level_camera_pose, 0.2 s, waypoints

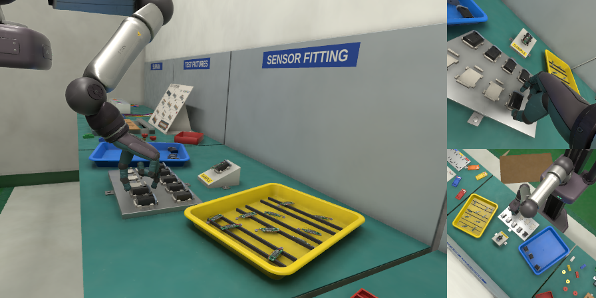R -182 255 644, 0 100 -1, 90 0 44, 30, tips 15 16 124, 15 78 126, 6 44 70, -10 40 62, -22 39 56. Base. Camera 1096, 2 23 97, 100 -7 0
R455564411500600499590500544030t500500500i500500500m500500500r500500500l500500500 B500500500

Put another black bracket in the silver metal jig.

R455557416500600500591500542030i500499500m500500504r500500503l500500503
